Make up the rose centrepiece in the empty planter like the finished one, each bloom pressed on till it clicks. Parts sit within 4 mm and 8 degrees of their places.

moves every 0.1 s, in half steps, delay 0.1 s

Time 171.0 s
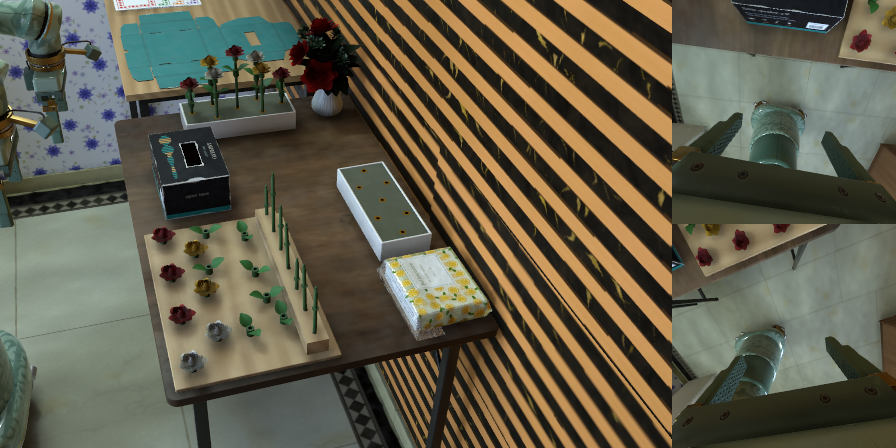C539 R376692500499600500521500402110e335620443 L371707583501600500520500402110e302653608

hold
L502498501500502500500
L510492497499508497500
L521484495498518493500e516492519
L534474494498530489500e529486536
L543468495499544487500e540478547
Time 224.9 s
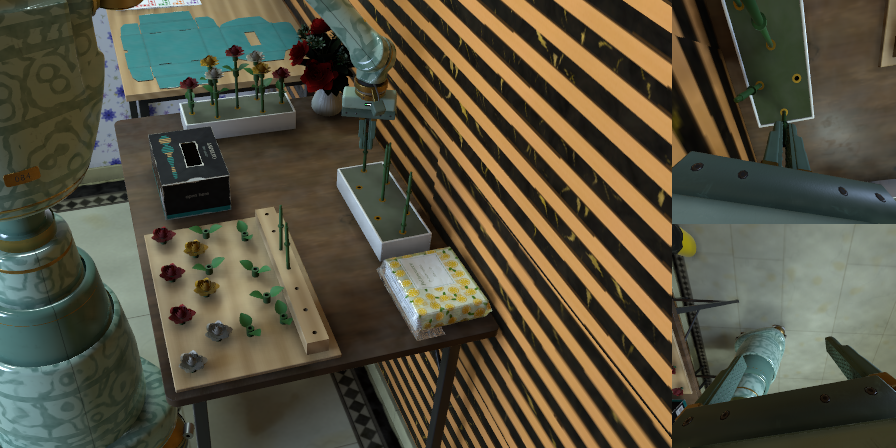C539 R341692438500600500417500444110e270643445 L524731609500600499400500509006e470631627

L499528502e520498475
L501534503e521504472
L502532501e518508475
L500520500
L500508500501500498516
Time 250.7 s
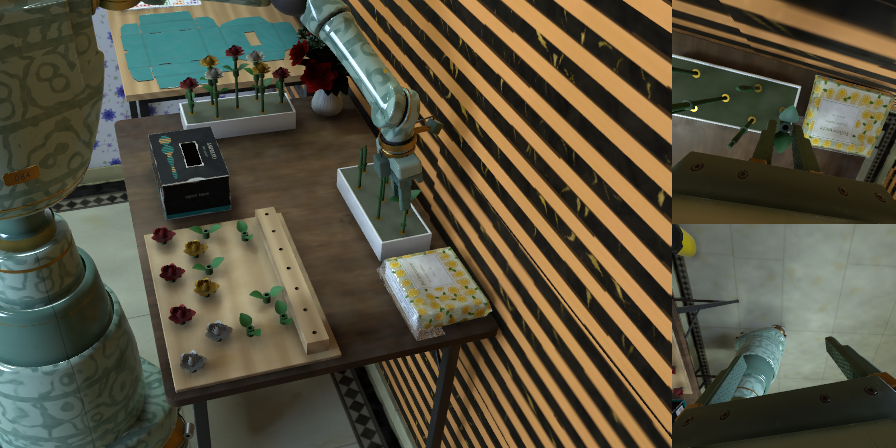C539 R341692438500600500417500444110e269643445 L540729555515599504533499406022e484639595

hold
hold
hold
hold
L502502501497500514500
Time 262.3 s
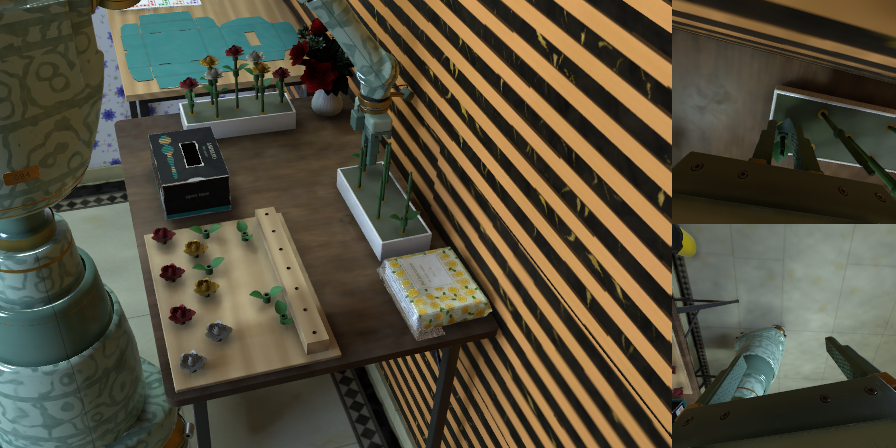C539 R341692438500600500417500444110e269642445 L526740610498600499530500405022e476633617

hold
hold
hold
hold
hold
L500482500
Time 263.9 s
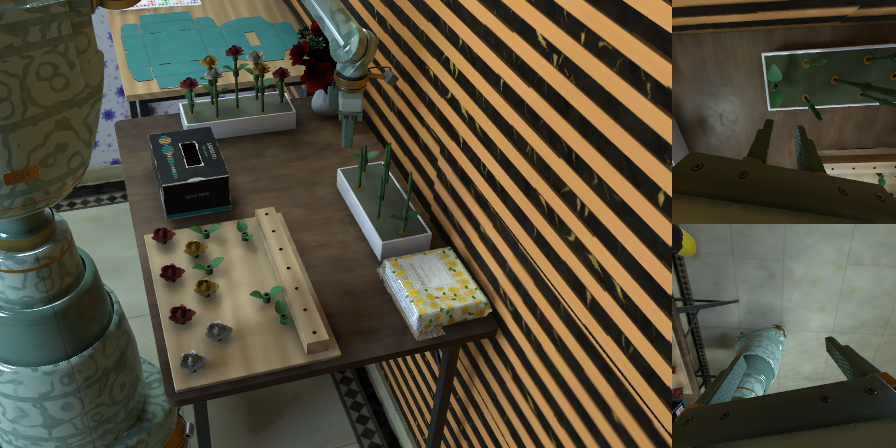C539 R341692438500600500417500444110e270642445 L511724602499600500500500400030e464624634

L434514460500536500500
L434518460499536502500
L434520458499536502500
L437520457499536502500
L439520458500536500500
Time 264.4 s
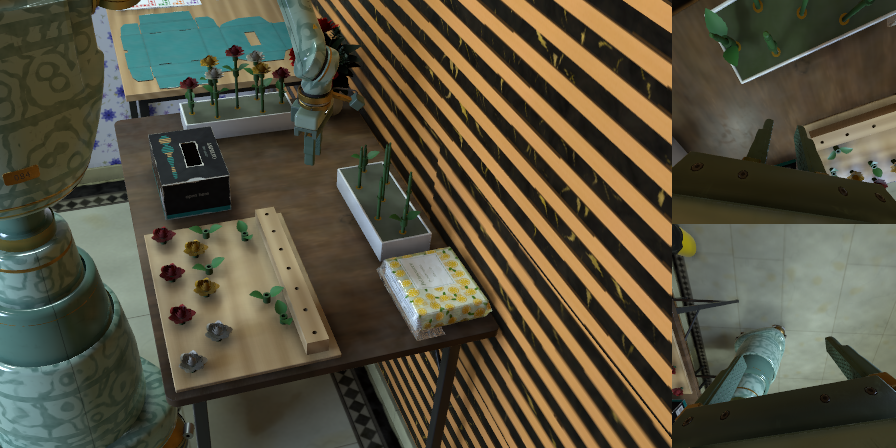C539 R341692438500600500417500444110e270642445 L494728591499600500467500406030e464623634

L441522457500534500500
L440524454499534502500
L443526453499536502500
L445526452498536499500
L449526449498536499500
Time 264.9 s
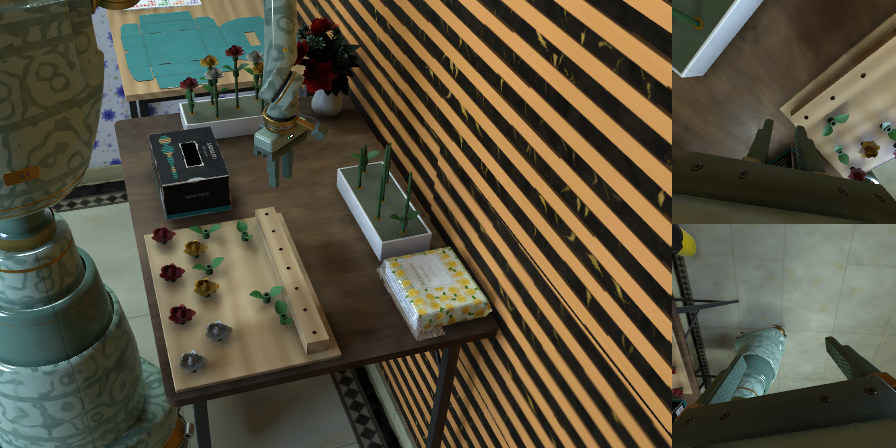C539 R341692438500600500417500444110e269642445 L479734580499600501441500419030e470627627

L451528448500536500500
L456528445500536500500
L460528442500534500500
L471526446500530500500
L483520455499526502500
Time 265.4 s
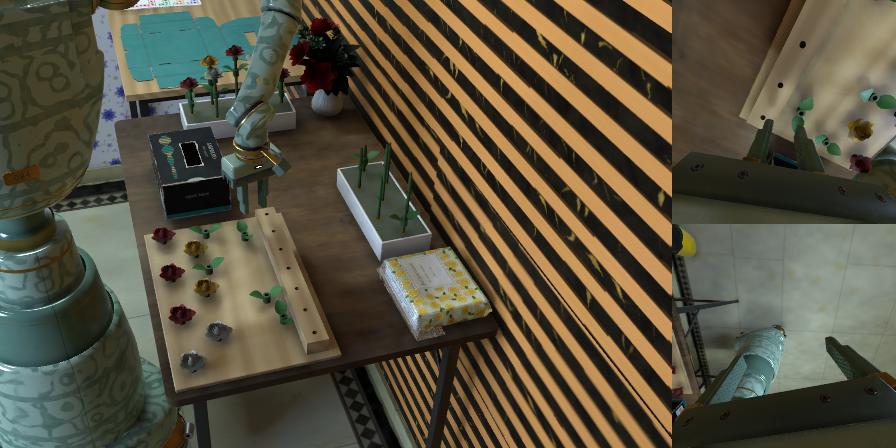C539 R341692438500600500417500444110e269642445 L465743563500600500416500446030e478636613

L491510473
L496502492498504499500
hold
L499500502500500500500
L500500500
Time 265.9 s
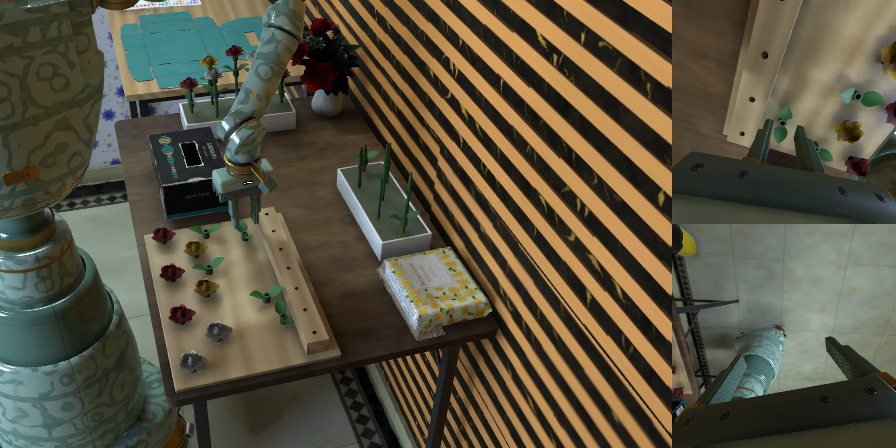C539 R341692438500600500417500444110e270642445 L463745557500600500410500457030e480640607

hold
hold
hold
L500514500e506502483
L501530498500502500500e507512475
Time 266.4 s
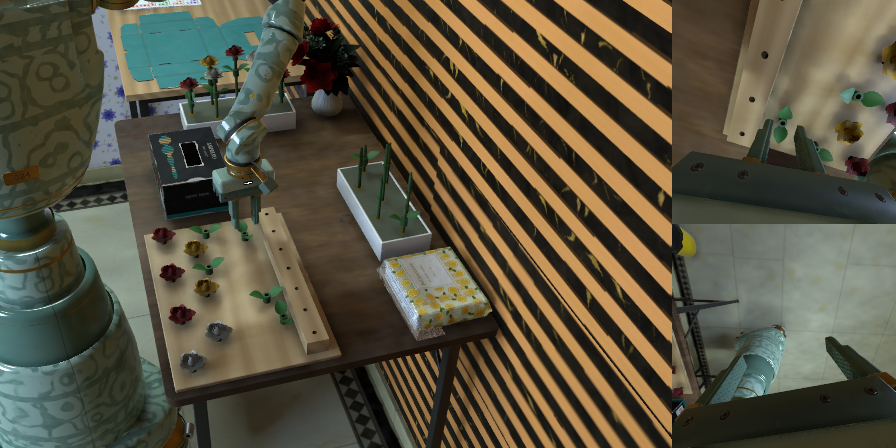C539 R341692438500600500417500444110e269642445 L463746557500600500410500457030e480640606

L503536499
L501534503
L499526502
L499516502
L500508500
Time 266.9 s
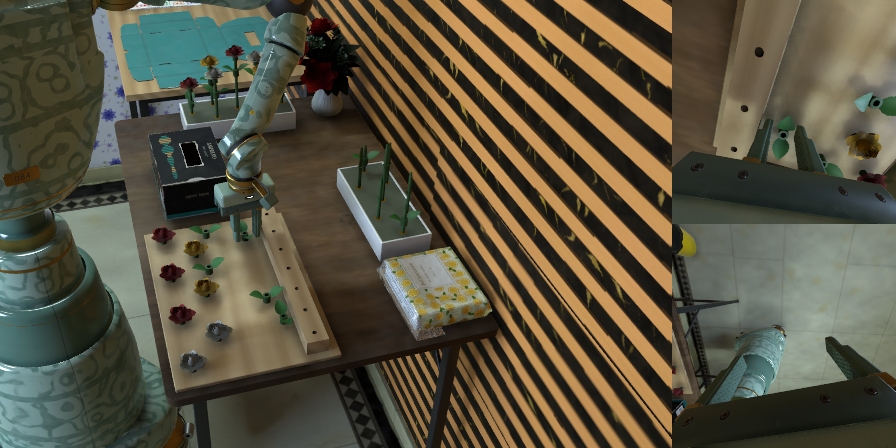C539 R341692438500600500417500444110e269643445 L463754557500600500409500458030e482644601

hold
hold
L500500500500500500470
hold
hold
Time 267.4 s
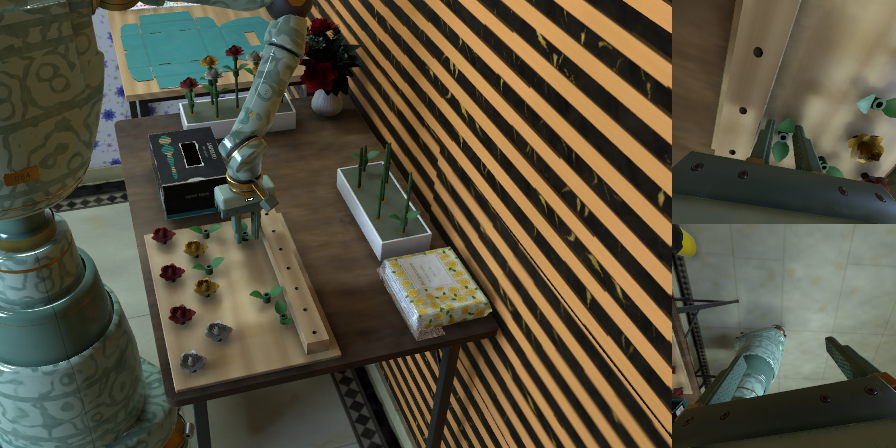C539 R341692438500600500417500444110e269643445 L463755557500600500409500458023e482645600

hold
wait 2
L497480501
L500458500
L513434500502508501500
L526418503504514501500
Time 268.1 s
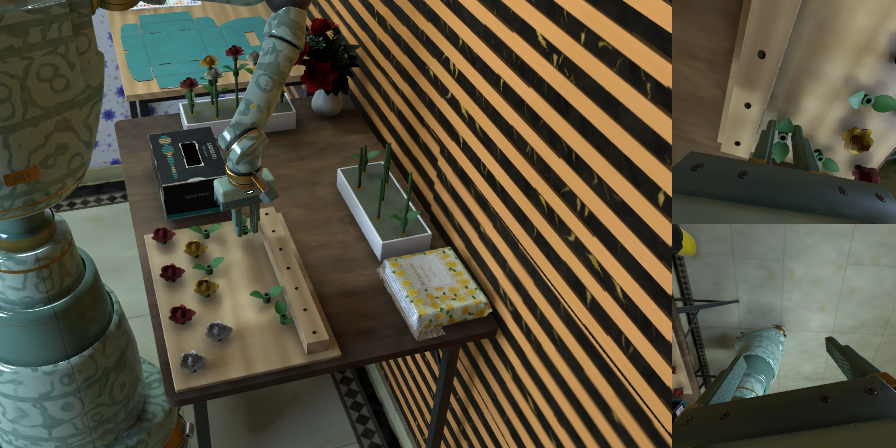C539 R341692438500600500417500444110e270643445 L463751557500600500409500458022e481642603

L545414504506518502500
L562418506506520502500
L577428505506522502500
L587436507506520502500
L593444507506520502500
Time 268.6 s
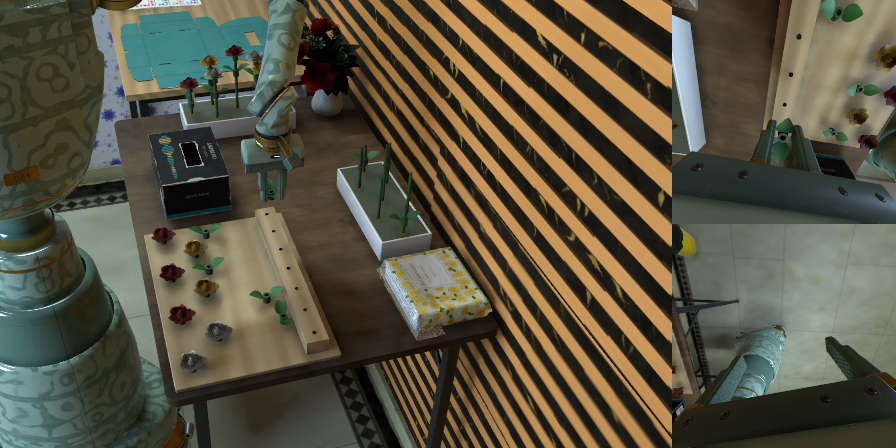C539 R341692438500600500417500444110e269643445 L479728559499600505403500475022e477632615

L597450508506520500500
L599458509506520500500
L601464510504520500500
L603468509504520500500
L605472509505520498500
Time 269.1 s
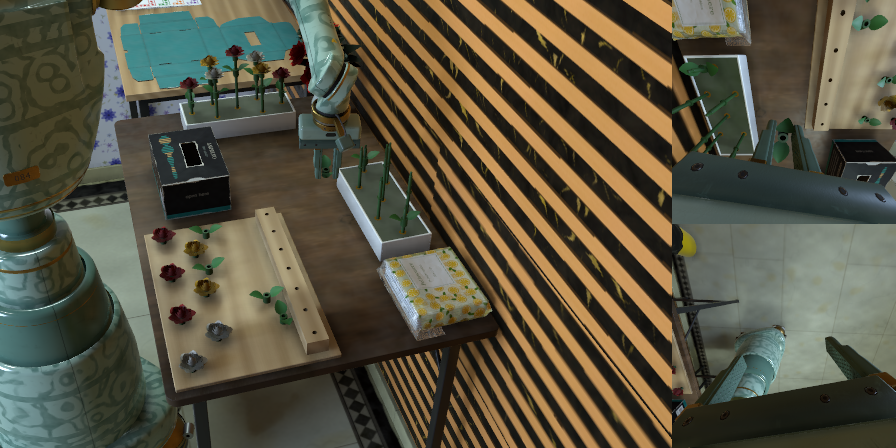C539 R341692438500600500417500444110e269643445 L505716561499599510400499493022e477630616

L607478510507522498500
L609482511507522498500e521502450
L607488510505520498500e522502440
L605492509506518496500
L586498509506516496500
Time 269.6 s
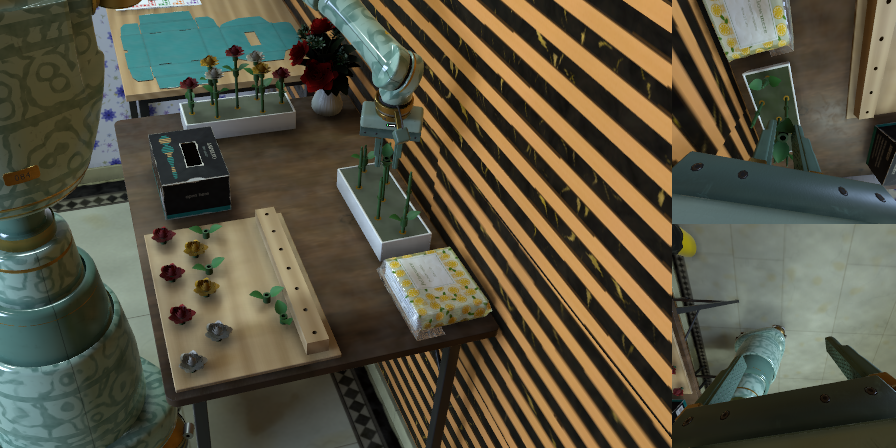C539 R341692438500600500417500444110e269642445 L534711564500599515401498512022e483631604

L564504505504512495500
L535504502501508496500
L512502502
L501500503501500498500
hold
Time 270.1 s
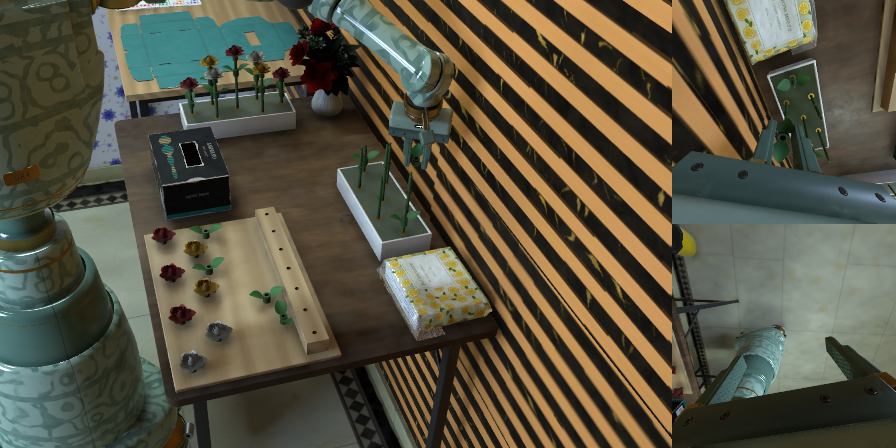C539 R341692438500600500417500444110e269642445 L545711565503599517402500520022e485634593

L499502504
L496516518502502501500
L492530533502504501500
L493536525500504500500
L497534509
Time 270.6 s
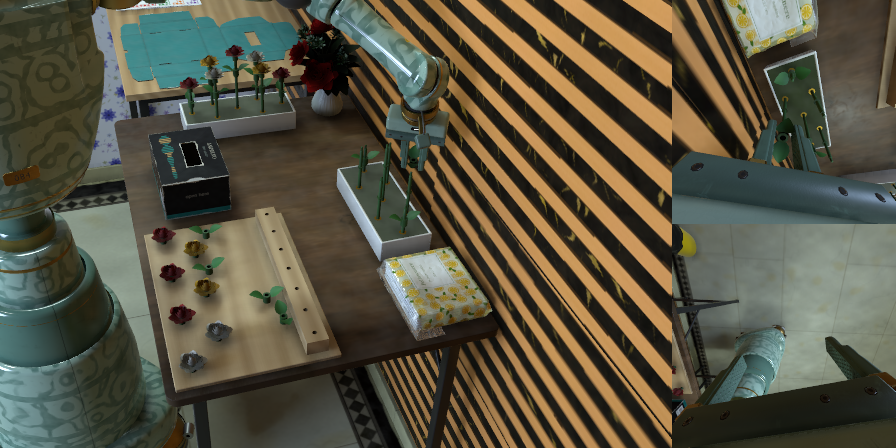C539 R341692438500600500417500444110e269642445 L544715569503598518402499522022e485635594

L499532502
L500528500
L500516500
hold
hold
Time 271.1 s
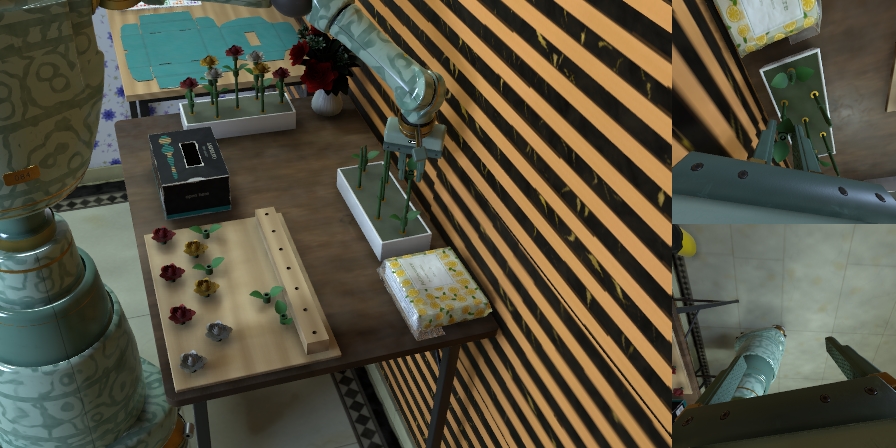C539 R341692438500600500417500444110e269643445 L544722570503598518402499522022e485638593

hold
hold
L500500500487500501500
L499504502475500504500
L500514504475500504500
L501524503483500504500
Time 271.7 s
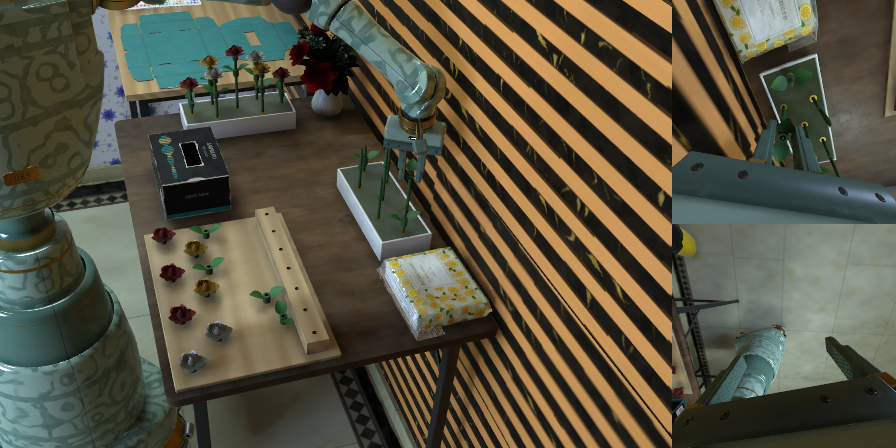C539 R341692438500600500417500444110e269642445 L544723570502600507402500522022e484638595

L502534501490500503500
L501538498
L500526500
L500510500501500498510
L499502502501500498508
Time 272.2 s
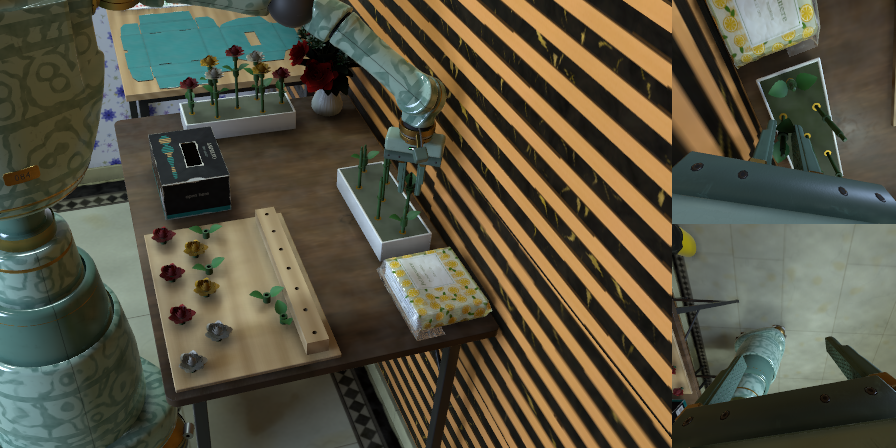C539 R341692438500600500417500444110e269643445 L544731570500600500403500522022e484643593

hold
hold
hold
hold
hold
L500482500
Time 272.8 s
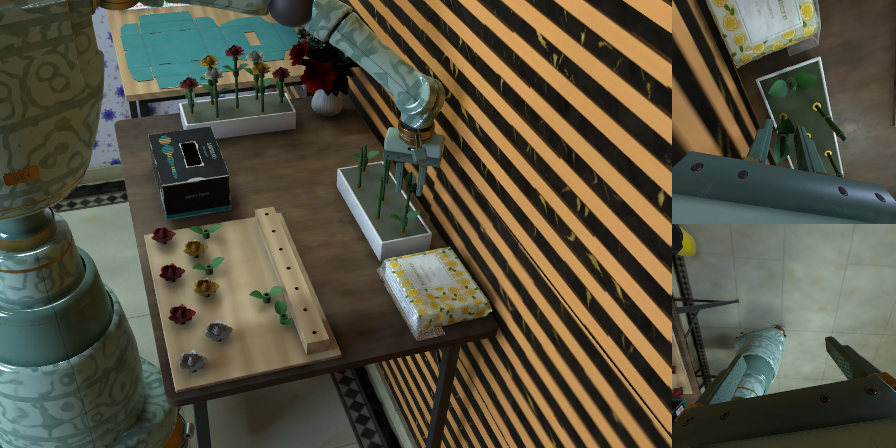C539 R341692438500600500417500444110e269642445 L544731570501600501403501522030e484643593

L500464500
L498446499
L494436498
L474446490499506502500
L448462480499514502500
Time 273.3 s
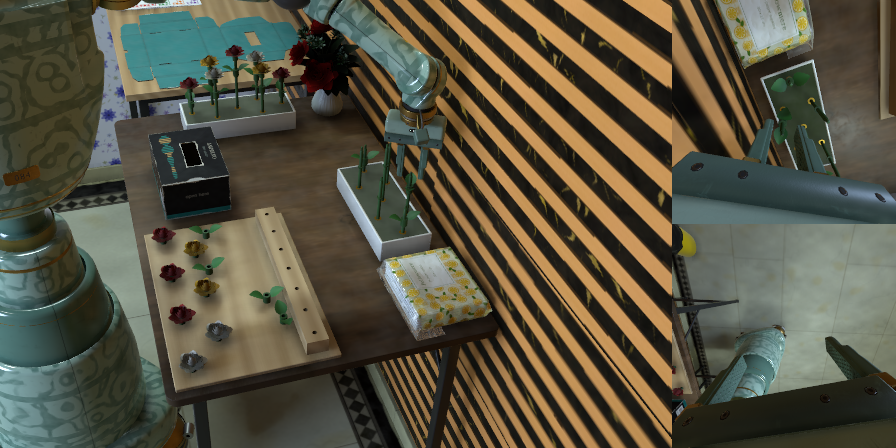C539 R341692438500600500417500444110e269642445 L544721570501600501403501522030e484637599

L421484471499520502500
L404502466501524503500
L398516464501524503500
L397524462499524502500
L399528462499524502500
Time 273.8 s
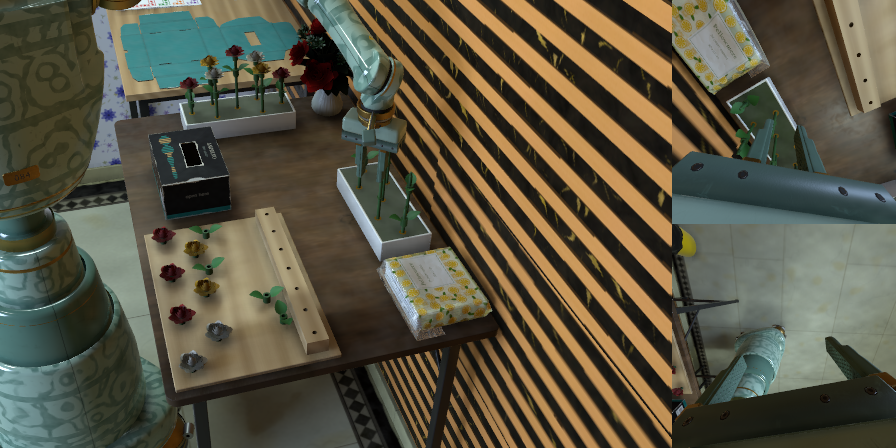C539 R341692438500600500417500444110e269643445 L521718561501600501409500541030e480632611

L398530464499524502500
L398532464499524502500
L400534465499526502500
L403534464499526502500e511510476
L404534464499524502500
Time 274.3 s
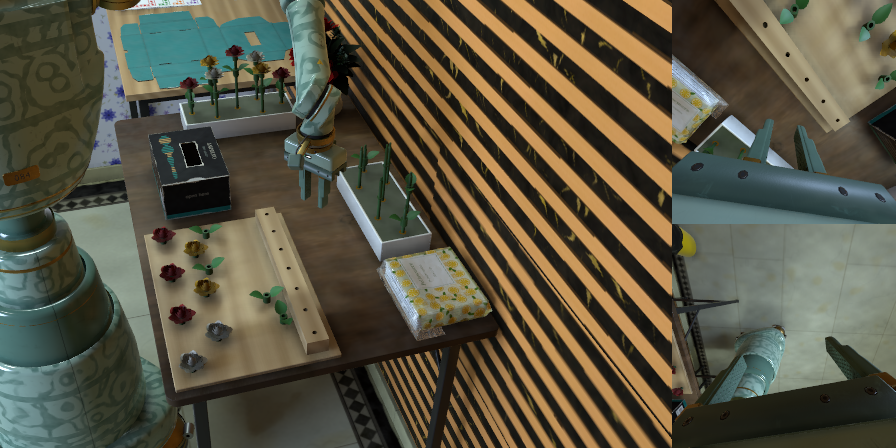C539 R341692438500600500417500444110e270642445 L494727551501600501421500561030e479633611

L404534464499524502500
L404538466501524503500
L404538466500524500500
L406538465500524500500
L406540465499524502500
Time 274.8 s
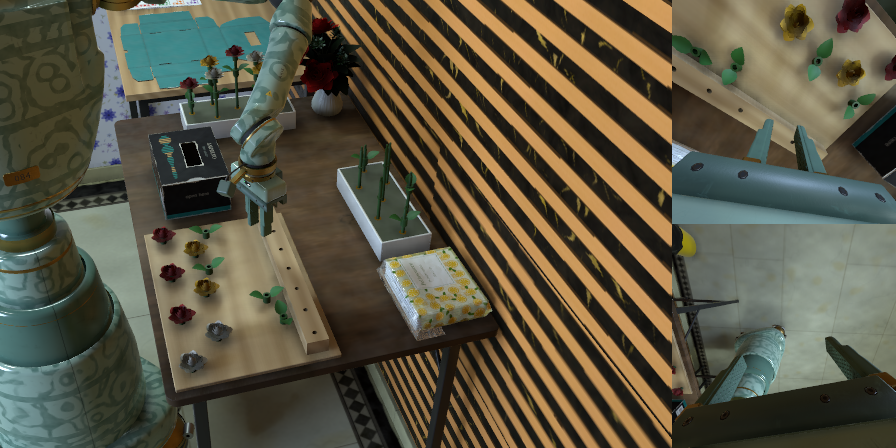C539 R341692438500600500417500444110e269643445 L471736542501600501435500576030e483639600

L409538468499522502500e503540429
L424532474499518502500
L446522480500514500500
L471512491500508500500
hold
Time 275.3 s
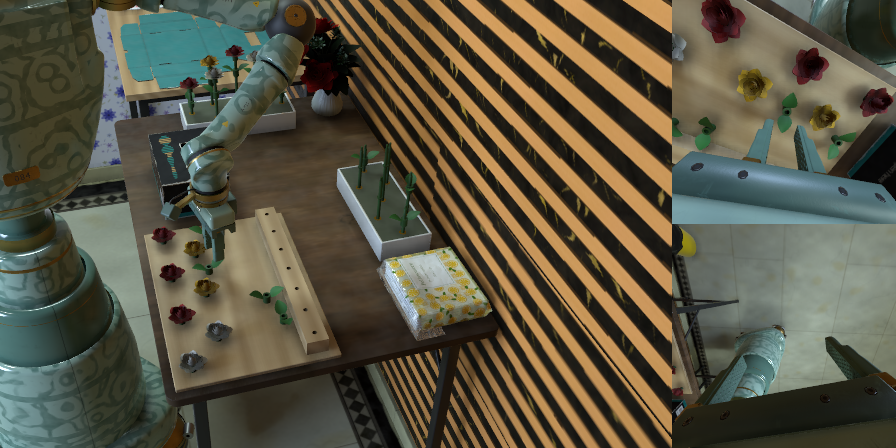C539 R341692437500600500417500444110e270643445 L449745534500600501450500587030e483649584

L500500500
hold
L500502500
L500514500
L500528500
L500534500
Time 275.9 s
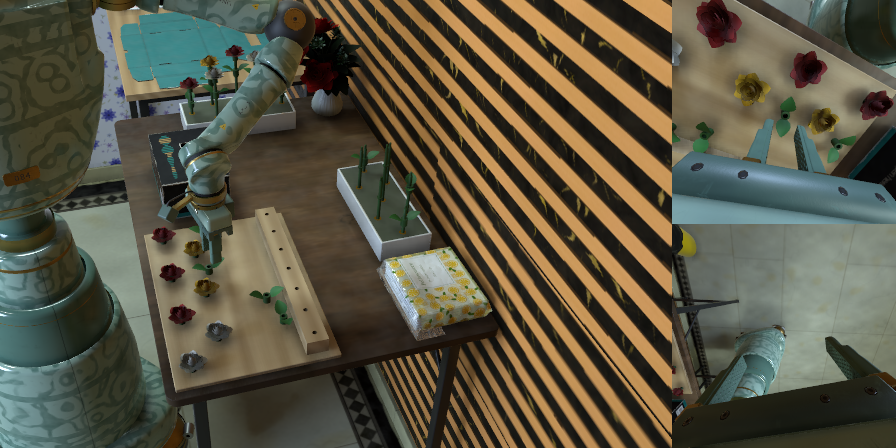C539 R341692438500600500417500444110e269643445 L449747533500600500451500587030e483651583

L499534502
L500526500
L499516502
L500508500
hold
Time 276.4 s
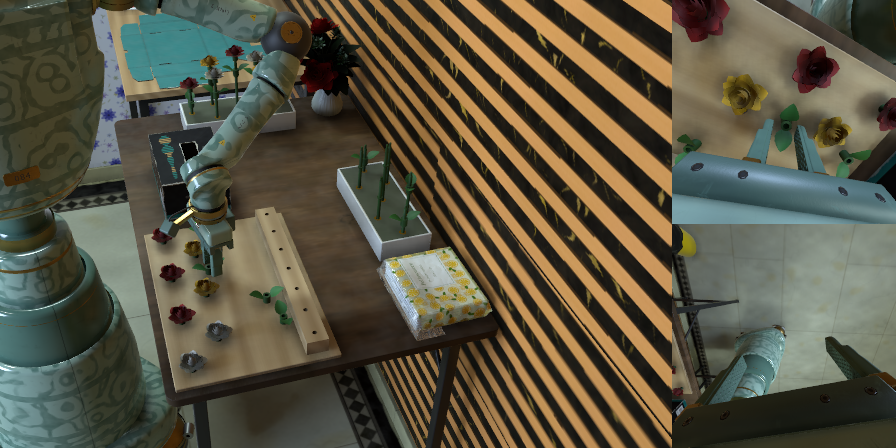C539 R341692438500600500417500444110e269643445 L449754533500600500451500587030e482655580

hold
L500500500500500500470
hold
hold
hold
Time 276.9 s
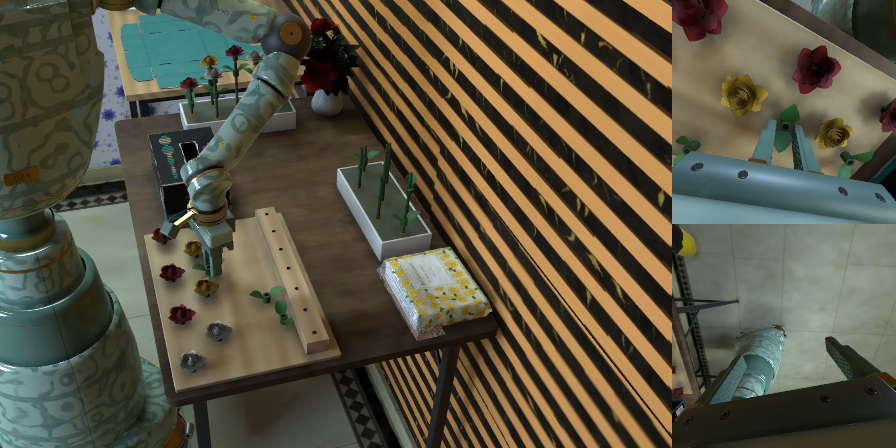C539 R341692438500600500417500444110e269643445 L449755533500600500451500587022e482655580

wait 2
L499480502
L503460503500498500500
L520452516497486501500
L538452531499472502500
L548454537499464502500
